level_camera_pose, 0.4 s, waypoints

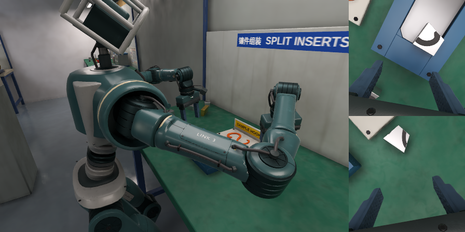R 342 383 610, 11 96 25, 99 -11 -4, 79. L 60 381 851, 12 99 -4, -73 7 -68, 75. Base. Camera 514, -2 39 92, 100 5 0
R586596403511596525599489496079 L515595463512599496427507432075 B500500500

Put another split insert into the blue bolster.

R591605421486595528586498550072 L510594488527596505458517411085
